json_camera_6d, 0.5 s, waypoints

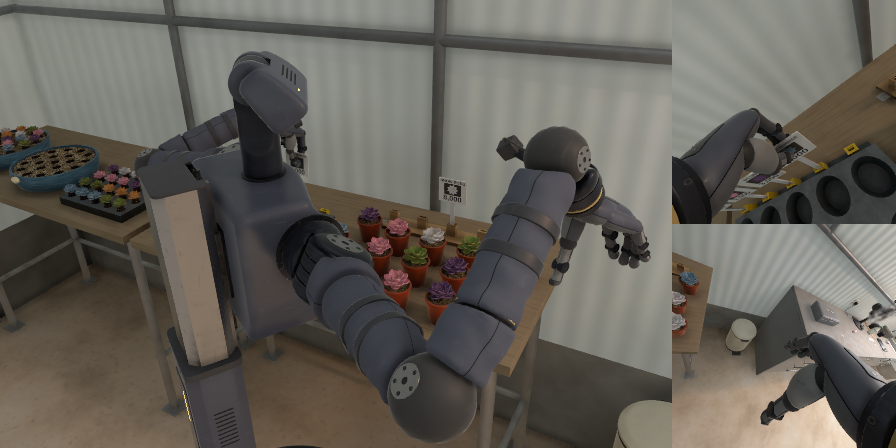R 355 58 847, 6 87 49, 89 -26 36, 96, tips 15 -12 123, 21 106 124, 4 106 125, -13 107 122, -28 104 102. L -112 -184 1738, 8 84 54, -54 49 -68, 0, tips 15 -40 124, 24 -53 125, 7 -52 125, -10 -42 56, -22 -42 51. Base. Camera 875, -6 -87 -49
{"right": {"position": [0.355, 0.058, 0.847], "rotation": [-0.444, -0.418, 0.792, 0.894, -0.263, 0.363], "gripper": 0.096, "thumb": [0.015, -0.012, 0.123], "index": [0.021, 0.106, 0.124], "middle": [0.004, 0.106, 0.125], "ring": [-0.013, 0.107, 0.122], "little": [-0.028, 0.104, 0.102]}, "left": {"position": [-0.112, -0.184, 1.738], "rotation": [0.839, 0.231, -0.493, -0.538, 0.492, -0.685], "gripper": 0.000, "thumb": [0.015, -0.040, 0.124], "index": [0.024, -0.053, 0.125], "middle": [0.007, -0.052, 0.125], "ring": [-0.010, -0.042, 0.056], "little": [-0.022, -0.042, 0.051]}, "base": [0.000, 0.000, 0.000]}

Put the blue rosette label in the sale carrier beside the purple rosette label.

{"right": {"position": [0.355, 0.058, 0.847], "rotation": [-0.444, -0.418, 0.792, 0.894, -0.263, 0.363], "gripper": 0.096, "thumb": [0.015, -0.012, 0.123], "index": [0.021, 0.106, 0.124], "middle": [0.004, 0.106, 0.125], "ring": [-0.013, 0.107, 0.122], "little": [-0.028, 0.104, 0.102]}, "left": {"position": [-0.113, -0.162, 1.754], "rotation": [0.829, 0.216, -0.516, -0.551, 0.477, -0.685], "gripper": 0.000, "thumb": [0.015, -0.044, 0.123], "index": [0.024, -0.051, 0.124], "middle": [0.007, -0.050, 0.124], "ring": [-0.010, -0.043, 0.056], "little": [-0.022, -0.042, 0.051]}, "base": [0.000, 0.000, 0.000]}
